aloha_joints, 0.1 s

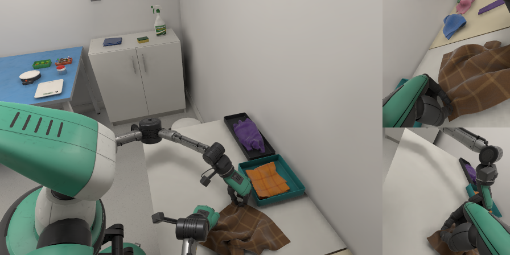R joints 105 63 -77 131 87 -61 11, 462 -83 58, 0 0 -100, 53 85 0, 0, tips 15 44 123, 18 54 124, 7 45 63, -10 43 56, -22 41 51. L joints 95 31 -71 93 67 -63 15, 629 1 15, 2 -2 -100, -71 70 -2, 0, tips 15 -41 123, 16 -55 124, 7 -45 63, -10 -43 56, -22 -42 51. Torso joints 86. Base. Camera 374 -477 802, 16 76 -63, 97 -24 -5
[1.654, 0.546, -1.242, 1.625, 1.175, -1.108, 0.259, 0.00, 0.015, -0.041, 0.123, 0.016, -0.055, 0.124, 0.007, -0.045, 0.063, -0.010, -0.043, 0.056, -0.022, -0.042, 0.051, 1.841, 1.104, -1.351, 2.284, 1.514, -1.065, 0.190, 0.00, 0.015, 0.044, 0.123, 0.018, 0.054, 0.124, 0.007, 0.045, 0.063, -0.010, 0.043, 0.056, -0.022, 0.041, 0.051, 0.086, 0.000, 0.000, 0.000]

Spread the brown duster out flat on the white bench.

[1.663, 0.545, -1.235, 1.626, 1.183, -1.120, 0.258, 0.00, 0.019, -0.065, 0.112, 0.021, -0.032, 0.113, 0.007, -0.045, 0.063, -0.011, -0.042, 0.056, -0.022, -0.042, 0.051, 1.841, 1.104, -1.350, 2.285, 1.514, -1.065, 0.190, 0.00, 0.018, 0.065, 0.112, 0.021, 0.031, 0.112, 0.007, 0.045, 0.063, -0.010, 0.043, 0.055, -0.021, 0.041, 0.051, 0.086, 0.000, 0.000, 0.000]
